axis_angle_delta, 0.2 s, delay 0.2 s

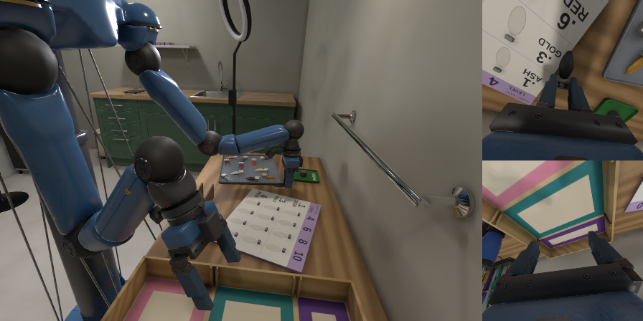R 462 -316 189, 44 -12 -89, 26 97 0, 94. L 605 284 67, 0 1 -100, -17 99 1, 25. Base. Camera 539 -617 540, -13 91 -39, 99 15 2

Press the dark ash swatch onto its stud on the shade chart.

right position: 0.0 0.0 0.0
left position: 3.0 -10.5 -0.6; rotation: -0.01 0.00 -1.00 19.2; gripper: 1.2
base: 0.0 0.0 0.0
